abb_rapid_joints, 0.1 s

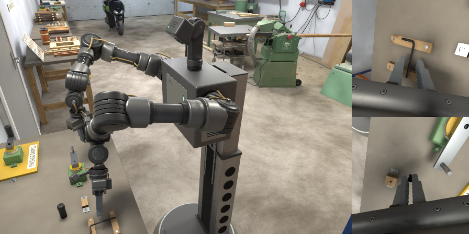R joints 113 21 -120 102 -65 17 -135, 529 -180 126, -1 0 -100, 83 55 -1, 9. L joints 107 1 -134 101 -75 1 0, 530 216 55, 18 49 -85, -2 -87 -50, 24. Torso joints 762. Base. Camera 524 908 807, -34 -80 -50, -92 40 0
T_ROB_R: MoveAbsJ [112.9,21.0,-120.0,101.8,-65.0,16.9,-134.8], vmax, fine, tool0;
T_ROB_R: g_MoveTo 8.7;
T_ROB_L: MoveAbsJ [107.2,0.8,-134.4,100.8,-74.6,1.3,0.3], vmax, fine, tool0;
T_ROB_L: g_MoveTo 23.8;
Set_torso [762.4];
Set_base [0.0,0.0,0.0];

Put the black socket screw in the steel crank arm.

T_ROB_R: MoveAbsJ [112.6,13.0,-119.3,92.4,-65.1,21.2,-141.2], vmax, fine, tool0;
T_ROB_R: g_MoveTo 0.0;
Set_base [-0.1,0.0,0.0];
